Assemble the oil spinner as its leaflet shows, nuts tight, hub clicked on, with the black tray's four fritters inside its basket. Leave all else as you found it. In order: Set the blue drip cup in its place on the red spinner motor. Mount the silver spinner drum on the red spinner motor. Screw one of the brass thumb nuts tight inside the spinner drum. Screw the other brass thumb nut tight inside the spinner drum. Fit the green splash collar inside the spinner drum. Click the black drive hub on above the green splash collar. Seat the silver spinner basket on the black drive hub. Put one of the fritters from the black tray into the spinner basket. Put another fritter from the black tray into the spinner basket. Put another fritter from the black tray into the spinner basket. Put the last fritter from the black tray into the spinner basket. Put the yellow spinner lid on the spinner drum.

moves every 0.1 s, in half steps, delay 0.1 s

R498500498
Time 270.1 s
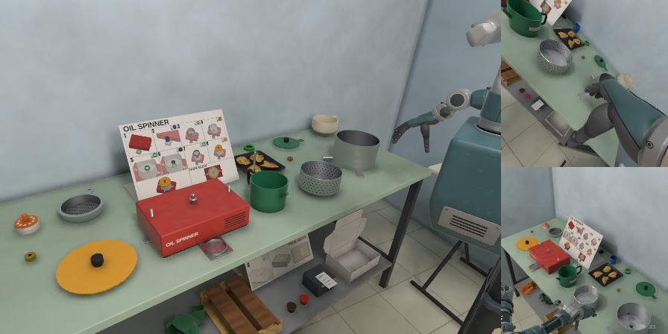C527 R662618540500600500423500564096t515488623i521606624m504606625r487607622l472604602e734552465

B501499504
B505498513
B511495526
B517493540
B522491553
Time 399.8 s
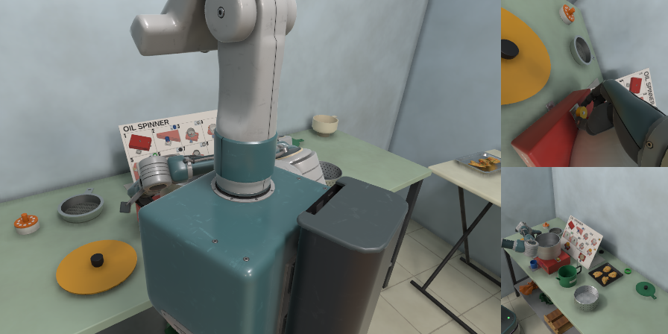C527 R438648460520592533416499554012t515527624i516563625m507545563r490543555l478542551e527596458

Rt500476502i502527502m498518550r500500503l500500502
Rt499468500i505532501m497550558r500498507l501499503
Rt499466497i505526499m500562543r500498505l501499504
Ri506518496m501542514r500499503l501498506
Rm502520500r500500502
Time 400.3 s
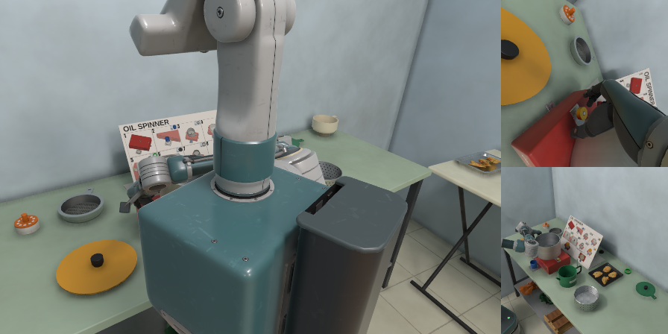C527 R437648460520592533416499554077t515498625i520595627m504584625r490541561l478541554e527596458

Ri503508498m501509499r500500502l500499504
Rr500500502
R502500502t500509501i501498500m500493500r500500503
R507500514t500514502i500490501m500488500l501500501
R509500524498500500500t500515501i500486501m500488500
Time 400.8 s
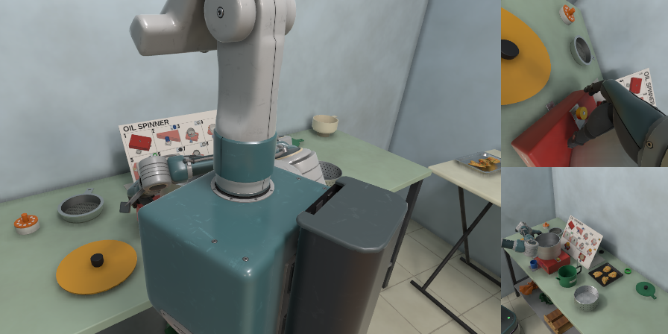C527 R438648460520592533416499554096t515489623i524604625m506604625r490541564l478539559e527596458

R501500526t500512500i500489500m500489500
R489500519t500509500i500490500m500490500
R474498509t500505500i500497500m500495500
R468498495t500503500i500496500m500496500
R467498479t500506500i500499500l500500499
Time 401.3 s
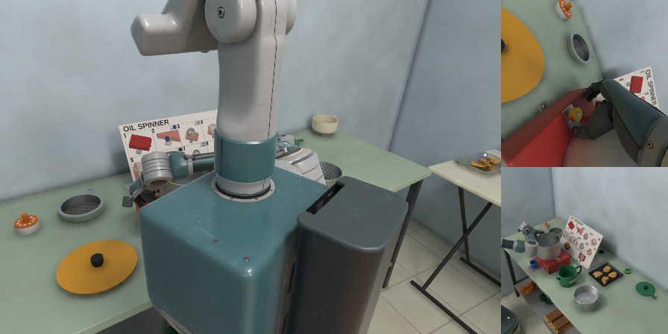C527 R436648466521593532416500554063t515508625i524586626m506586625r490541566l479539560e527596458

R469498477t502518499i499494500m500492499r500500498l500500498
R464496492t506534495i499488499m500487497r500500497l500500497
R456494506t507545491i499484498m500484496l501500497
R452494510t505543493i499489499m500491498r500500497
R474500501t494499500i501510500m501511502r500500502l500500502
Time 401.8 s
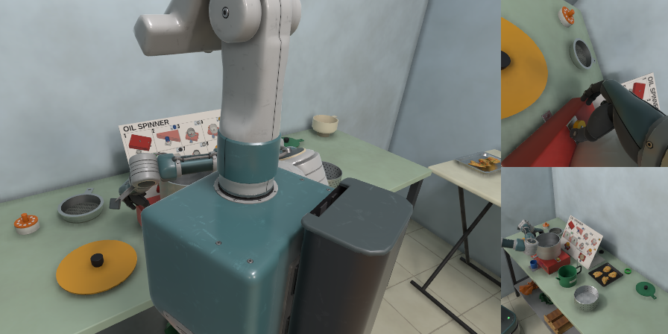C527 R429648462521593531416501554048t521511624i523575625m506573623r490541563l479539557e519598457

R522502463r500500502e512498501
R562496459
R572496505m500504501r500500502l500500501
R552500544
R510500540
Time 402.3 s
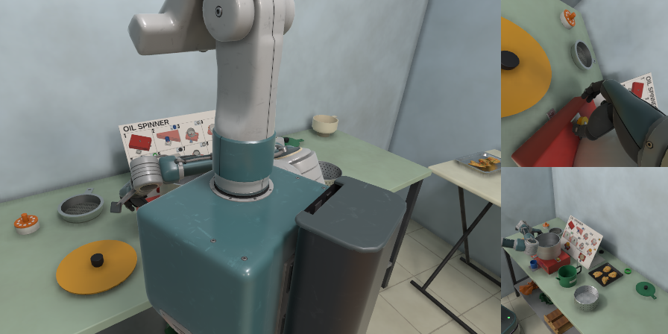C527 R434648460520593532416500554058t515511624i524584625m507584625r490540565l479539559e524597458

R478500507t500499500
R465498479
R467498475
R464496490t505506501
R458496506t506510501
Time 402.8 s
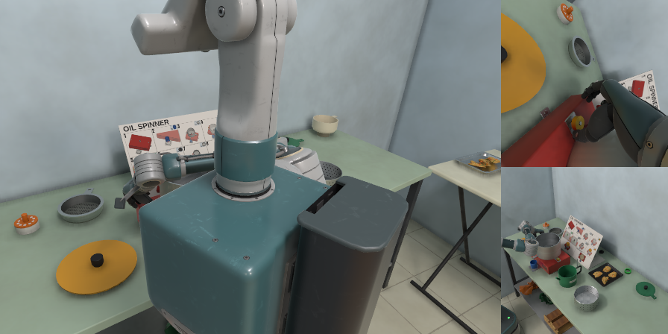C527 R432649463521593532416500554068t511501624i524584625m507584625r490540566l478539559e523597457

R456496508t504514501
R476498495t499518500e478496499
R522498465t497514500
R562496461t498501500
R572496505t498496500
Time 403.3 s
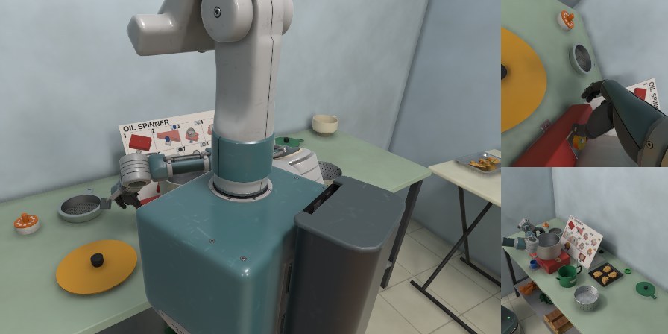C527 R426648461521593532416500554055t517514624i524585625m507584625r490540566l478539559e517598457

R550500546
R510500540t499496500
R478500507
R465498478
R467498475
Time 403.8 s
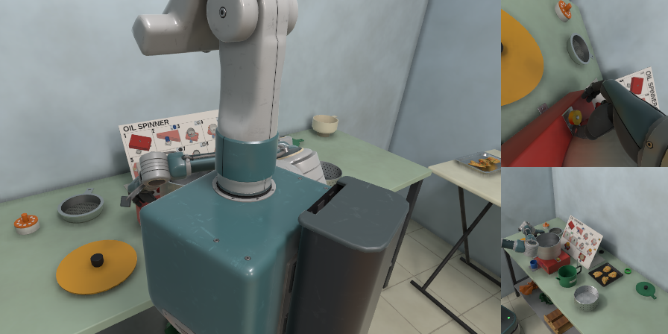C527 R435648465521593532416500554061t514508624i524585625m507584625r490540566l478539559e526597458

R464496492t504506500
R460496508t505510501
R458496510t503514501e464496498
R476498495t498517500
R521500465t496514499
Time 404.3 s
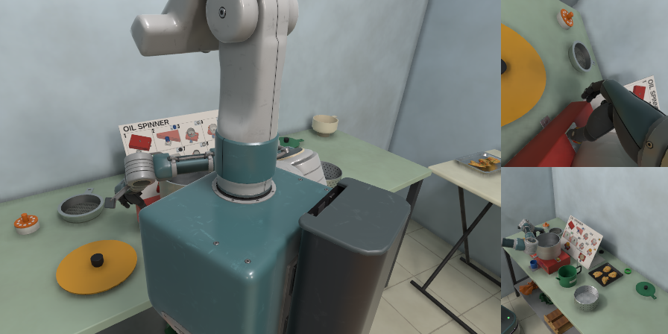C527 R426648463521593531416500554066t520503625i524585625m507584625r490540566l478539559e517598457

R560498459t498502500
R572496505t499496500
R550498546
R510500540t499496500
R478502507
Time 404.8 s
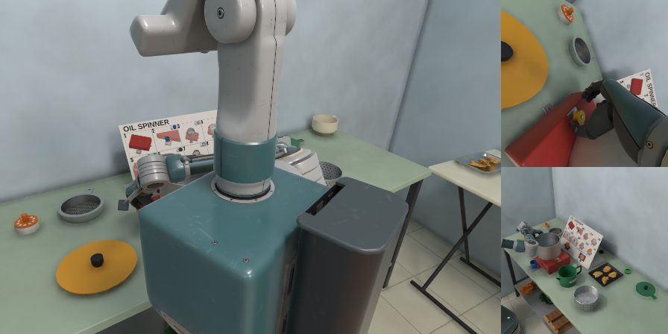C527 R437648464520593532416499554058t515511624i524585625m506584625r490540566l478539559e527596458

R465498479
R467496477
R464496492t505506501
R460496506t506510501e464496498
R456496508t504515501
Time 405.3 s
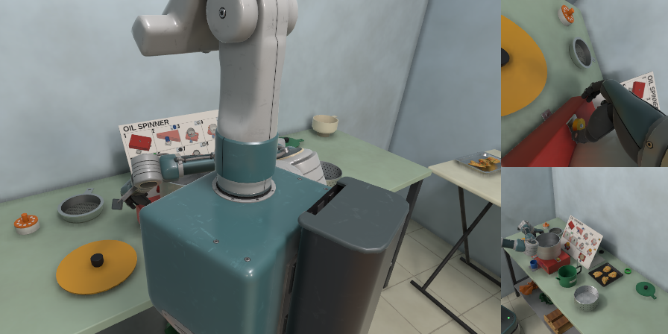C527 R431649463521593532416501554071t513498624i524585625m506584625r490540566l478539559e521598457

R474498493t500519500
R521500465t496515499
R562496461t498502500
R572496507t498496500
R550498546t499494501
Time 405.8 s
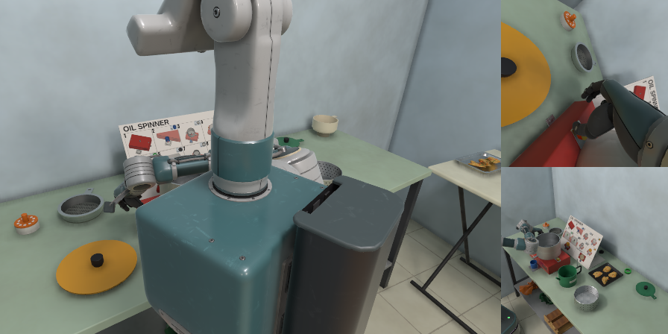C527 R430649459520593532416500554054t516516624i524585625m507584625r490540566l478539559e520598457

R510500540t499496500
R478500507
R465498478
R467498475
R464496490t504506501e464500498
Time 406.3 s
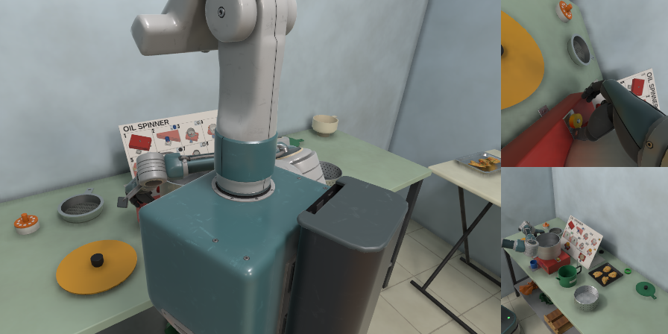C527 R434649465521593532416500554065t511504624i524585625m506584625r490540566l478539559e524597457

R460496508t505510501
R458496510t503514501
R476500495t499518500
R521498465t496515499
R560498459t498502500
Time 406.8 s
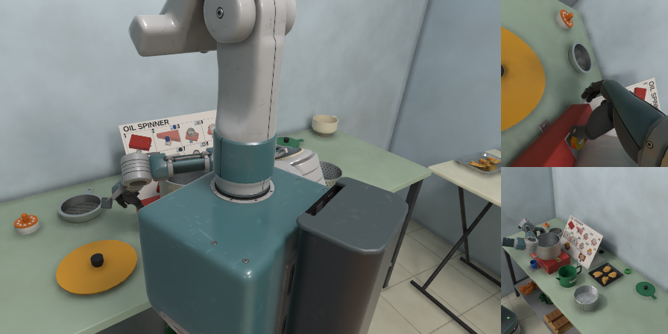C527 R425649463521593532416500554059t517510625i524585625m506584625r490540566l478539559e516598456

R572496505t498496500
R550498546
R510500540t499496500
R478502507
R465498479e464502498
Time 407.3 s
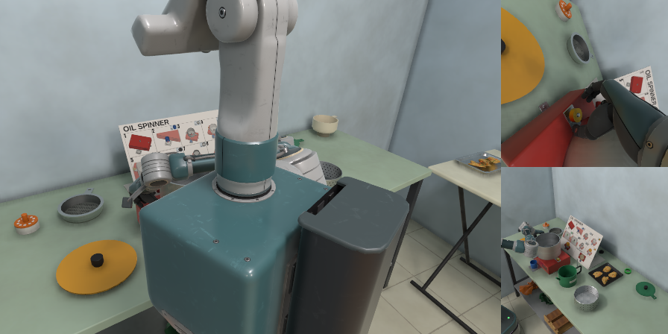C527 R437649466520593532416500554059t515510624i524585625m506584625r490540566l478539559e528597458

R467496475
R464496490t505506501
R460496506t506510501
R458496510t504514501
R476498495t499518500
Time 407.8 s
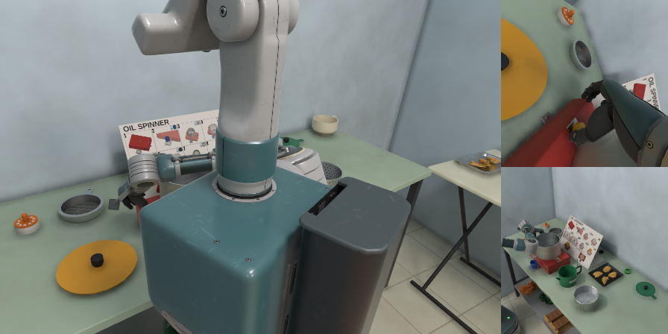C527 R429649463521593531416501554072t518497624i524585625m506584625r490540566l478539559e519598457

R522500465t496514499
R560498459t498501500
R572496505t498496500
R554496546e560478509
R530500541t499496500e536480506
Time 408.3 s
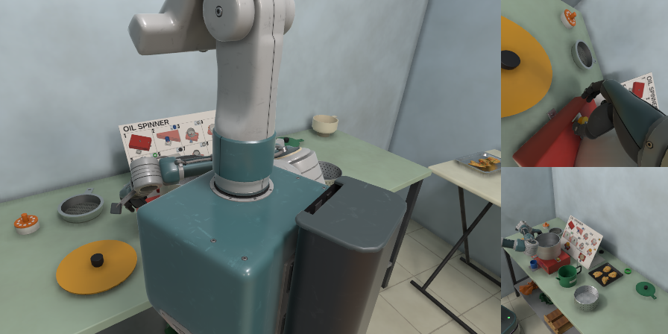C527 R434648460520593532416500554056t516513624i524585625m506584625r490540566l478539559e524598457

hold
Rt500499500
hold
R500498498
R488498499
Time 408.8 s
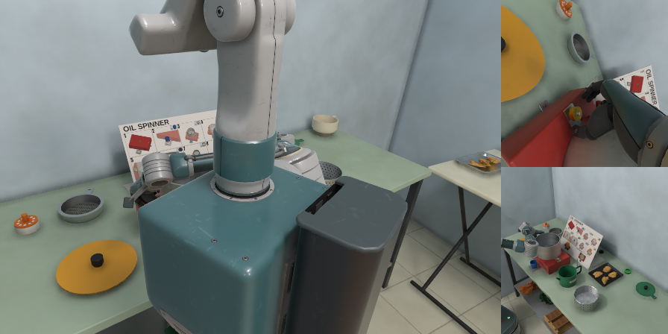C527 R438649465520593532416500554060t515509624i524585625m506584625r490540566l478539559e529595458

R474496497500502500500
R465496485
R467496475
R465496481
R460496500t505509501
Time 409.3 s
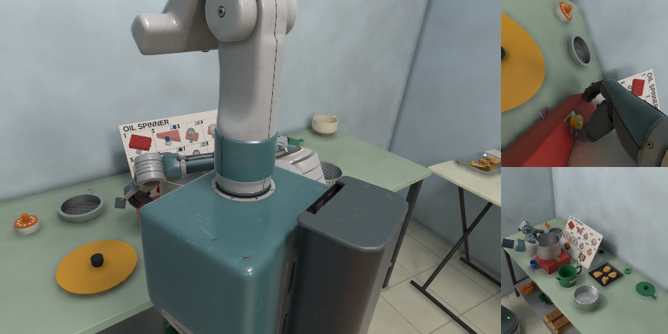C527 R433649464521593531416501555067t511502624i524585625m506584625r490540566l478539559e523597457

R458496510t503512501
R462498506t499515501
R499500480t496515500
R546500452t498504500
R571498479t499497500e560490509
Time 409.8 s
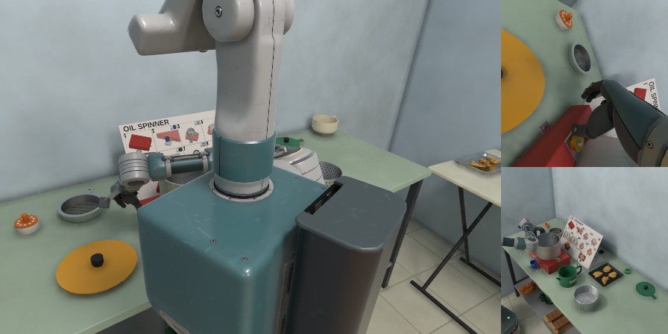C527 R425649463521593531416501555056t516513625i524585625m506584625r490540566l478539559e516598456

R566498533t499495500e569478511
R530498549
R491500524
R468498489
R467498473
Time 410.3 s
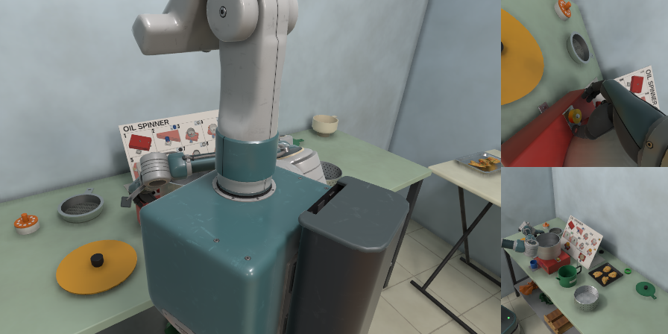C527 R436649466521593531416500555060t515509625i524585625m506584625r490540566l478539559e526596458

R465496481t504505500
R462496502t506509501
R458496510t505513501
R462498506t500516500
R499500480t496515500
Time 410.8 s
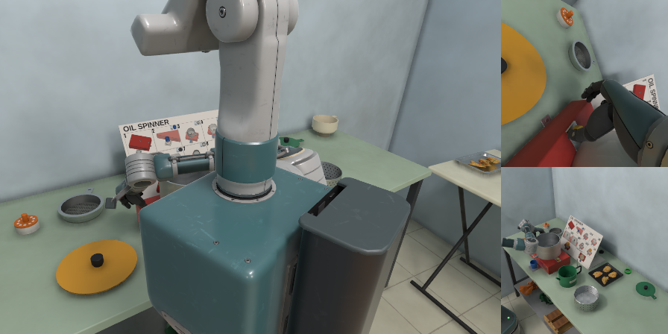C527 R427648463521593531416500555068t520501624i524585625m506584625r490540566l478539559e518598457

R546498452t498503500
R571498477t498497500e558488509
R565498531t499495500
R530498549t499496500
R491500524
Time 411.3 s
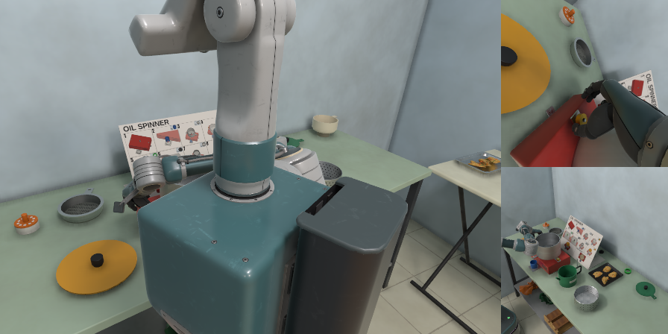C527 R435648462520593532416500555058t516511624i524585625m506584625r490540566l478539559e525596458

R468498491
R465498474
R465496481t503505500
R462496502t505509501
R460496512t504513501
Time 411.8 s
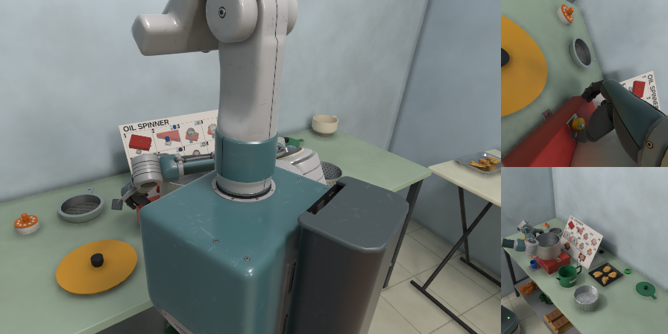C527 R431649462521593531416501555069t513500624i524585625m506584625r490540566l478539559e521598457

R462498506t499516500
R499500480t496516500
R544498452t498504500
R571498477t499497500e560490509
R565498531t499495500e569478511
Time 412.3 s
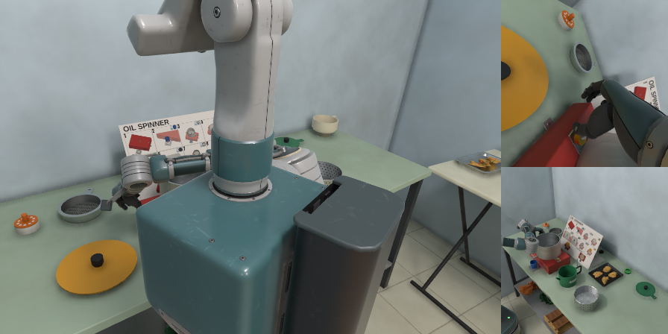C527 R428649460521593531416500555054t516515624i524585625m506584625r490540566l478539559e518599457

R530500549t499496500
R491500524
R468498489
R467496475
R465496481
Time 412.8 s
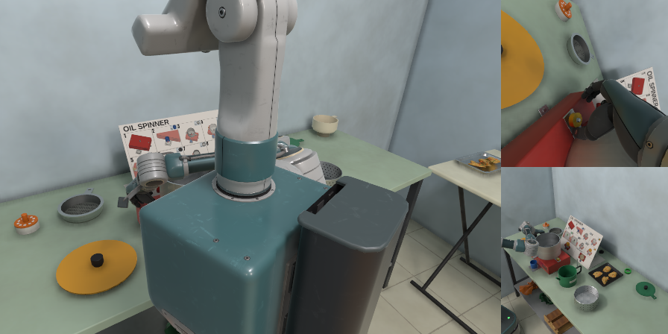C527 R434649465521593531416501555064t512505624i524585625m506584625r490540566l478539559e524597458

R462496502t505509501
R458496510t505513501
R462498504t501517500
R499500480t497516500
R544498452t498504500
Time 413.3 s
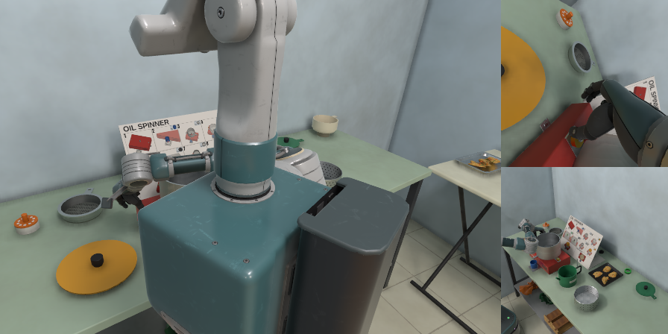C527 R425649464521593531416500555060t518509625i524585625m506584625r490540566l478539559e516598456

R569496479t498497500e558488509
R565498531t498495500
R530500549t499496500
R493502524
R468498491
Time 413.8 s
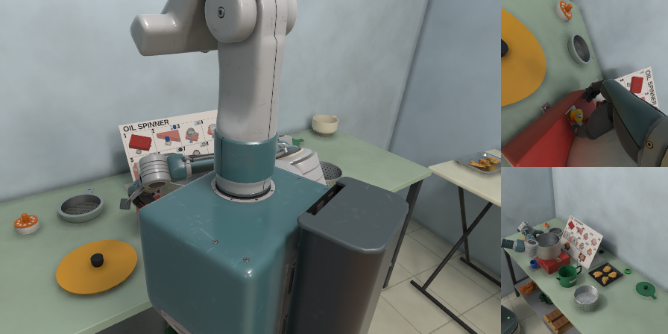C527 R437649465521593532416500555059t515510624i524585625m506584625r490540566l478539559e527596458

R467496475
R465496481
R462494500t504509501
R458496510t504512501
R460498504t500516500
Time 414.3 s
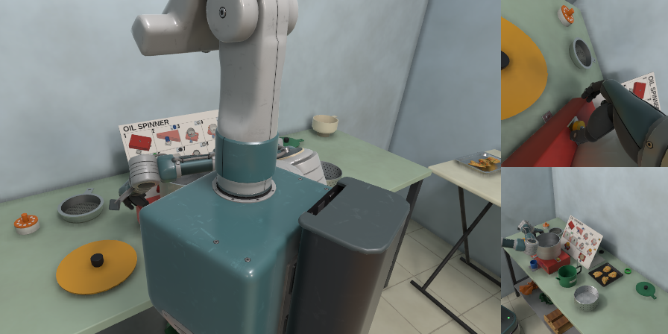C527 R430649463521593531416501555071t517498624i524585625m506584625r490540566l478539559e520598457

R499500480t497516500
R546498454t498505500
R571498479t498498500e560488509
R565498531t499495500
R528498549t499496500
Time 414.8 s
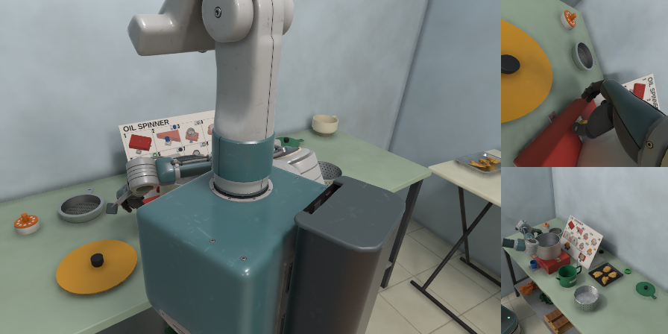C527 R432649459520593532416500554056t516514625i524585625m506584625r490540566l478539559e522598457

R491500524
R468498489
R467498473
R465496481
R462496502t506509501
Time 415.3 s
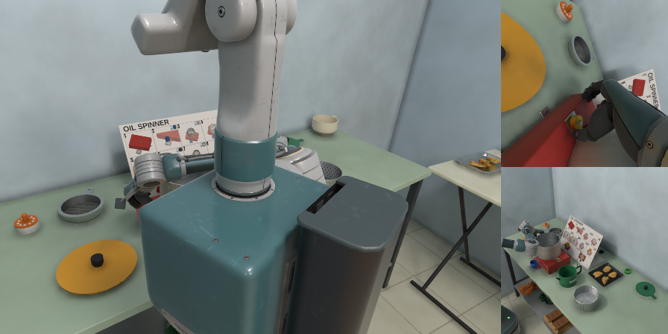C527 R433649464521593531416501555067t511502624i524585625m506584625r490540566l478539559e523597457

R458496510t505512501
R462498504t501516500
R499500480t497516500
R546498454t497504500
R569498479t498497500e558488509
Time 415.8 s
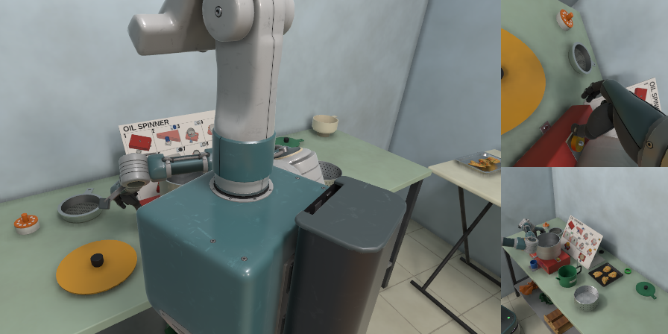C527 R425649463521593531416501555056t517513624i524585625m506584625r490540566l478539559e516599456

R565498531t498495500
R542500548t499496500
R517500525
R500498502
hold
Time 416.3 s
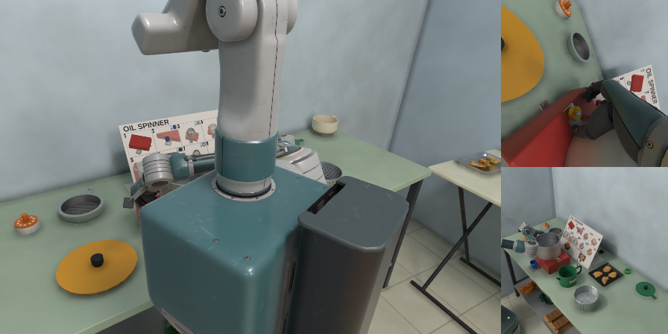C527 R438649466521593531416500555059t515510624i524585625m506584625r490540566l478539559e528596458

hold
R488498497
R472496493500498500500
R465496481
R467496475
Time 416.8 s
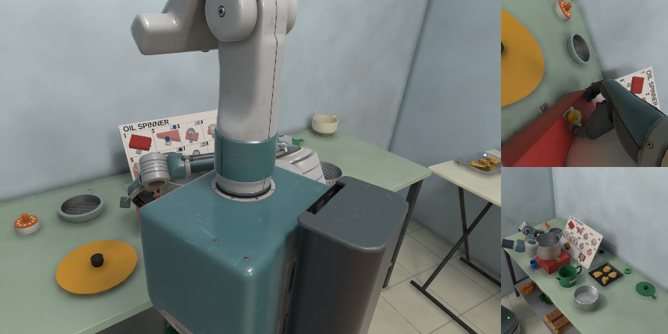C527 R435649465521593531416500554061t514508624i524585625m506584625r490540566l478539559e526596458

R465496487t504506500
R460496504t505510501
R456496508t505514501
R456496500502498502500t503519500
R477500479502488500500t499521500
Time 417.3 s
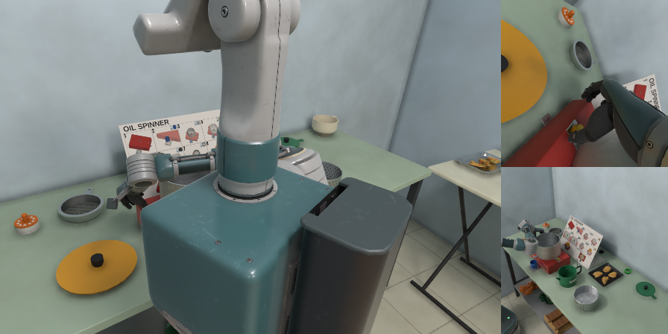C527 R427649463521593531416501554072t518497624i524585625m506584625r490540566l478539559e518598456

R506500452500476500500t498505500
R534498446500470502500t498497500e542490508
R548498462500470502500t498494500
R553498486500470500500t499495500
R552500502500468498500
